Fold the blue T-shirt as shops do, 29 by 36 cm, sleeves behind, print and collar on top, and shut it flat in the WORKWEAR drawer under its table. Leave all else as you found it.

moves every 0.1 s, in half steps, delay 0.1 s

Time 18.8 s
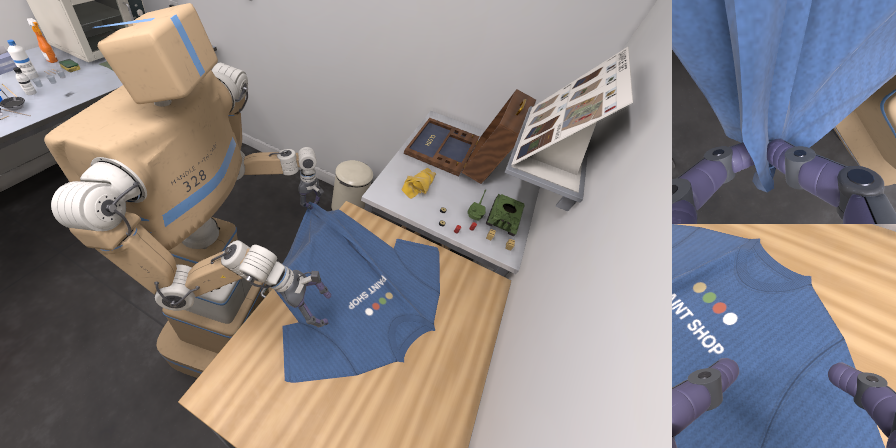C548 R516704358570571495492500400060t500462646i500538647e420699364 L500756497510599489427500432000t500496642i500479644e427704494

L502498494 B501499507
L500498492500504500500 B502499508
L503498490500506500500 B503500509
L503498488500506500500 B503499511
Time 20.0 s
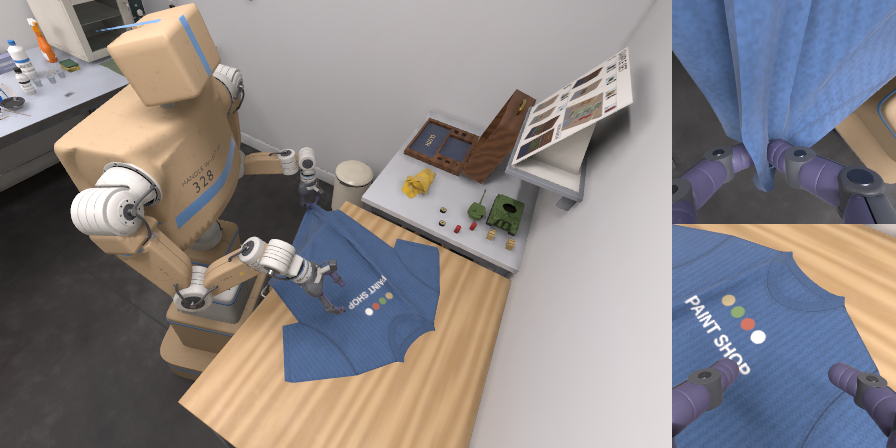C548 R527705368570571502503500400060t500462646i500538647e431699363 L500756497510599490427500432000t500496642i500479644e427704495

L506496479500508500500 B505498521
L506498479500508500500 B505499521
L506498477500510500500 B505499522
L508498477500510500500 B505498523
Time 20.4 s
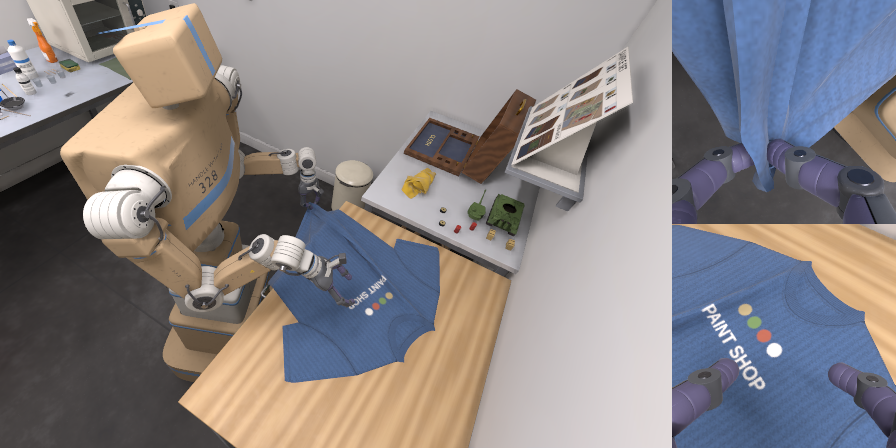C548 R533704374570571506509500400060t500462646i500538647e437699364 L500756496509599490427500432000t500496642i500479644e427704494

L508498477498510499500 B506498524
L507496475498510499500 B506498524
L509498474500510500500 B506498524
L509498475500510500500 B506498525
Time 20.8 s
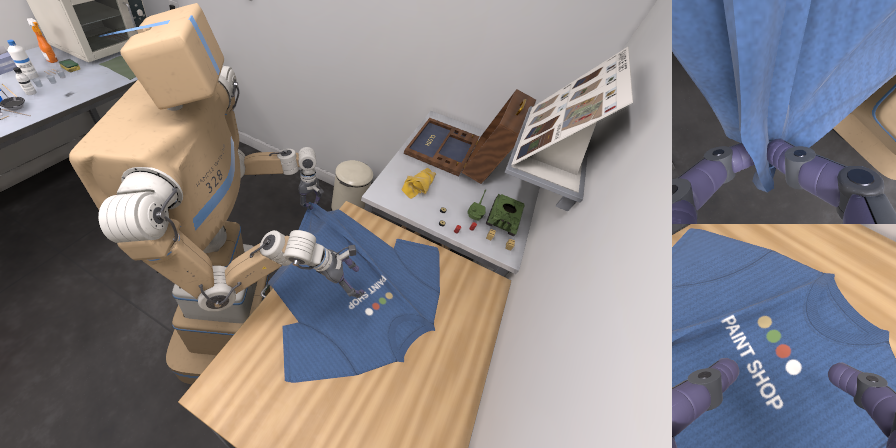C548 R539705382570571511516500401060t500462646i500538647e444699365 L500756496509599489427500432000t500496642i500479644e427704494

L507498475500510500500 B506498526
L507496473500510500500 B506498526
L509496474500510500500 B506498526
L509498475500510500500 B506498525
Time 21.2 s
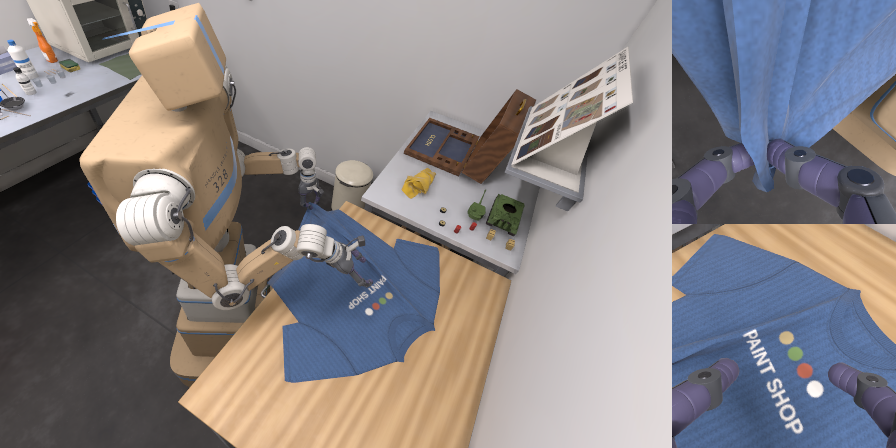C548 R545705390569571516523500403060t500462646i500538647e451699366 L500756496509599490427500432000t500496642i500479644e427704494

L507498473498510499500 B506498526
L509498474499510498500 B506498526
L509496474501510498500 B506498526
L507498475500510500500 B506498525
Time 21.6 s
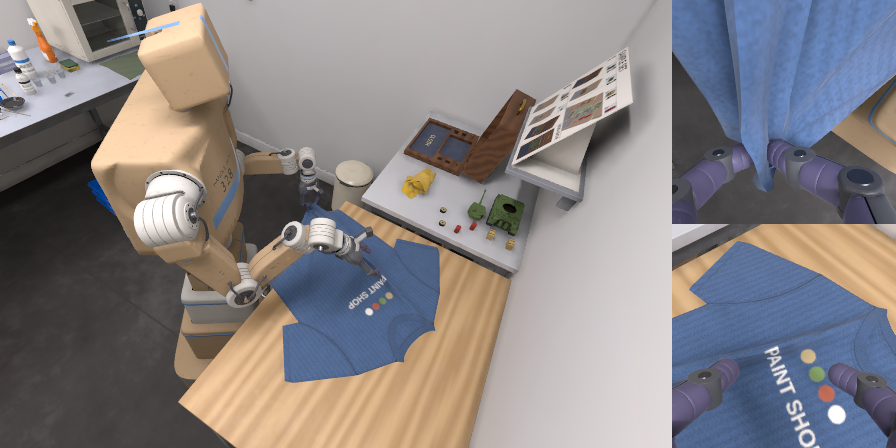C548 R550705399567571522530500405060t500462646i500538647e459699368 L500756497510599490427500432000t500496642i500479644e427703493

L507498475500510500500 B506499525
L507498475500510500500 B506499525
L509496475500510500500 B506498525
L509496475498510499500 B506498524
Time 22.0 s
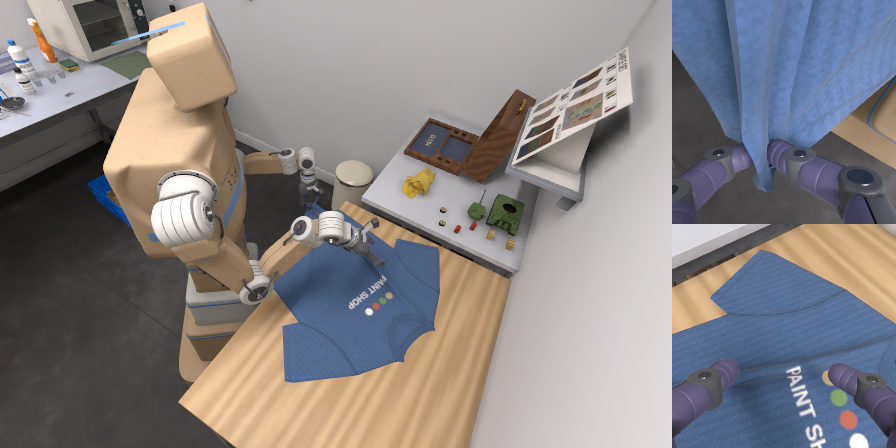C548 R554704409565571526537500407060t500462646i500538647e466699371 L500756497509599490427500431000t500496642i500479644e427703494

L509496475498510499500 B505498523
L506498477500510500500 B505498523
L506498479500508500500 B505498522
L506498479500508500500 B505499520
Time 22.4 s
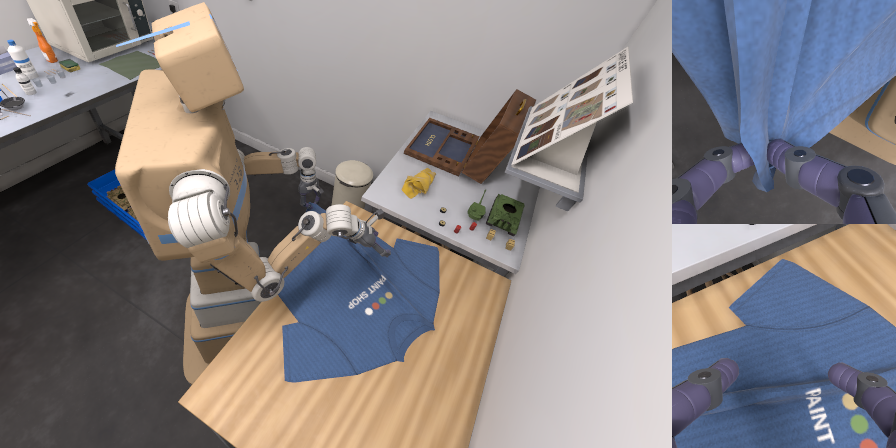C548 R558705417563571531543500410060t500462646i500538647e472699373 L500756497509599490427500432000t500496642i500479644e427702493

L506498479500508500500 B505499520
L505498481500508500500 B504499519
L507498483500508500500 B504498518
L505496483501506498500 B504498517
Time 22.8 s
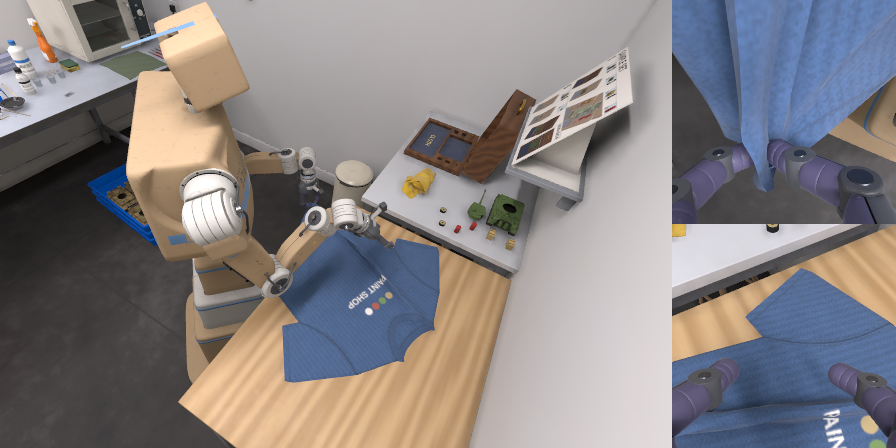C548 R561705425562571534548500413060t500462646i500538647e477699376 L500756497509599490427500432000t500496642i500479644e427702492

L504496485501506498500 B504499516
L504498485500506500500 B504499515
L504498486498506499500 B503499513
L504498486500506500500 B503499513
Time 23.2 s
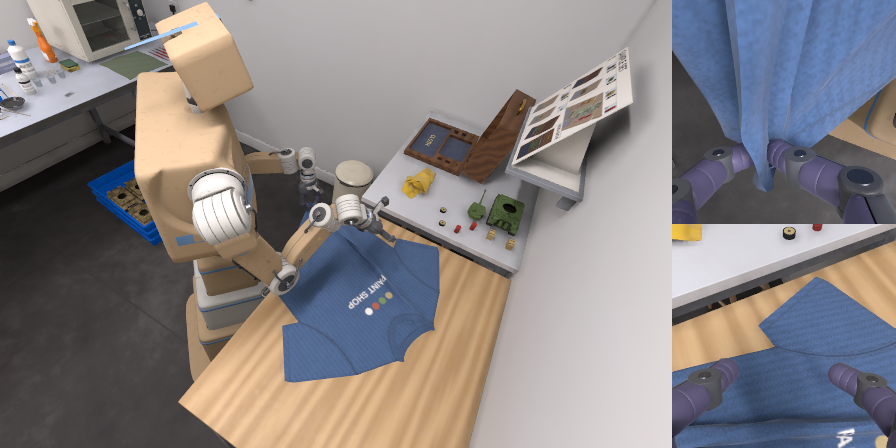C548 R562705431560571537552500415060t500462646i500538647e482699379 L500756497509599490427500432000t500496642i500479644e427702492

L503496488500504500500 B502499512
L502496492500504500500 B502499510
L500498492 B502499508
L500498492500502500500 B502500507
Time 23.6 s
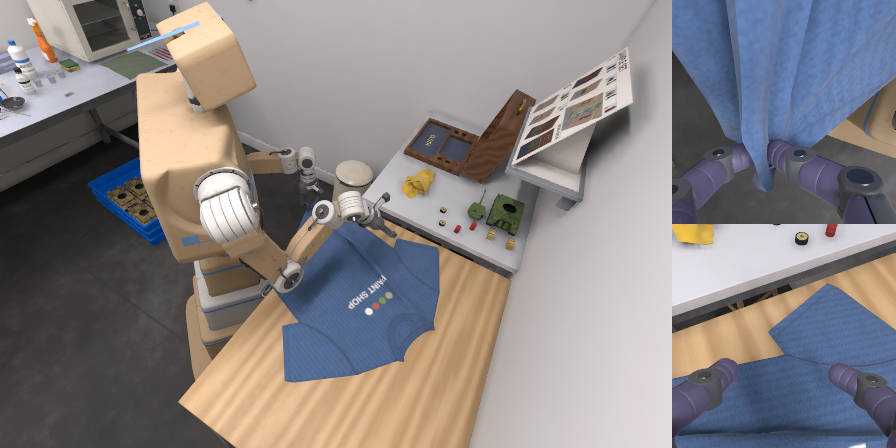C548 R563704435559571539555500417060t500462646i500538647e484699380 L500756497509599490427500432000t500496642i500479644e427702492

L502498494500502500500 B501500506
L499498496 B501500504
B501500502
L499496498
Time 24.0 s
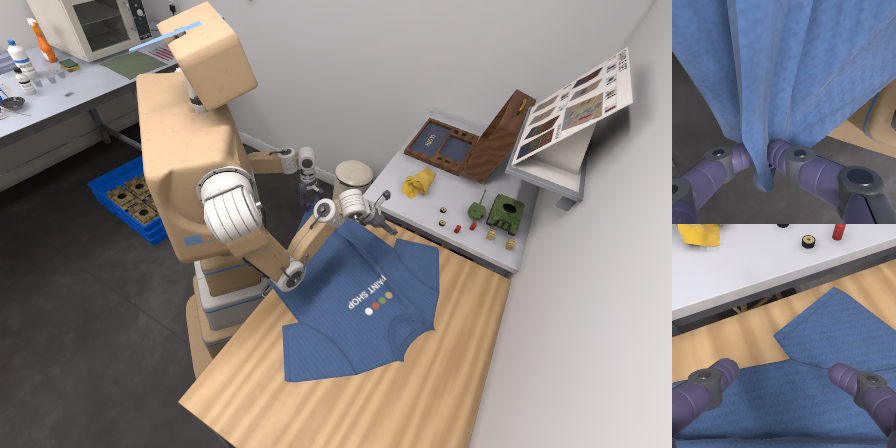C548 R564704437558571540556500417060t500462646i500538647e486699382 L500756497509599490427500431000t500496642i500479644e427701492

hold
hold
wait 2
R505498489500506500500
R515502475500512500500
